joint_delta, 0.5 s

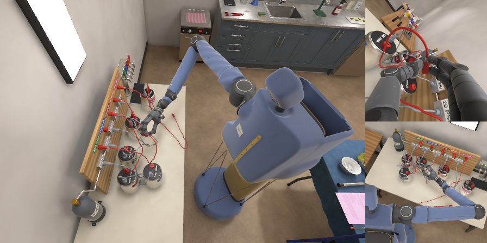R joints 82 86 -126 122 25 17 97, 641 -336 357, 65 76 -10, 46 -29 84, 9, tips 0 -17 176, 15 12 178, -15 16 178. Torso joints 814. Base. Camera 657 349 1460, -21 -53 -82, -95 29 6

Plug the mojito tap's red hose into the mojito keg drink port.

R366338488451844252758491t500526487i500481491m500479491 T501 B500500500
